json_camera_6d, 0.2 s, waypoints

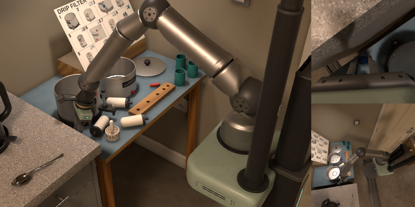R -299 107 1469, -28 82 49, -39 -57 73, 27. Base. Camera 1809, -1 -79 -61
{"arm": {"position": [-0.299, 0.107, 1.469], "rotation": [-0.879, -0.010, -0.477, -0.388, -0.566, 0.727], "gripper": 0.027}, "base": [0.000, 0.000, 0.000]}

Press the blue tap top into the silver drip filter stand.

{"arm": {"position": [-0.281, 0.065, 1.444], "rotation": [-0.882, -0.015, -0.471, -0.380, -0.567, 0.731], "gripper": 0.000}, "base": [0.000, 0.000, 0.000]}
